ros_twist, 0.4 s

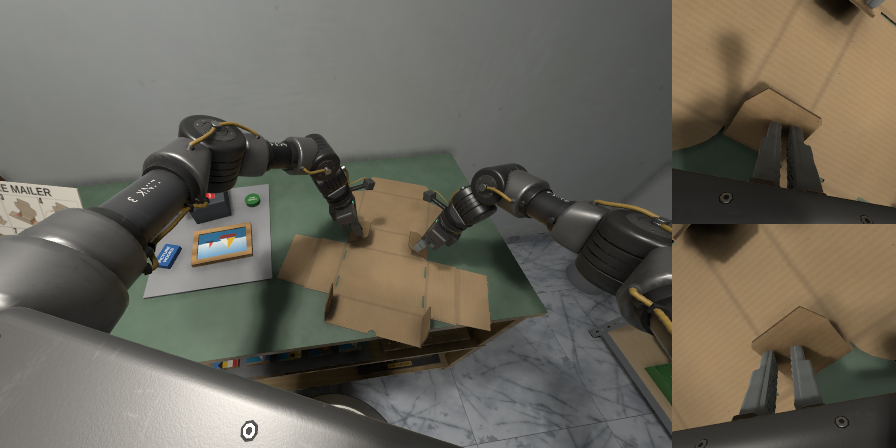R 615 -98 847, 0 35 -94, 91 -39 -15, 15. L 621 83 849, 1 -42 -91, -95 -29 13, 8. Base. Head 15 52. Camera 127 18 1513, 59 16 -79, 26 -97 0

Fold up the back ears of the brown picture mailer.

right_twist: {linear: {x: -0.121, y: 0.073, z: 0.026}, angular: {x: -0.38, y: 0.23, z: -0.97}}
right_gripper: {position: 0.064}
left_twist: {linear: {x: -0.171, y: 0.042, z: 0.127}, angular: {x: 0.23, y: -0.21, z: -0.57}}
left_gripper: {position: 0.060}
cmd_vel: {linear: {x: 0.000, y: 0.000}, angular: {z: 0.000}}
head: {pan: 0.00, tilt: 0.00}
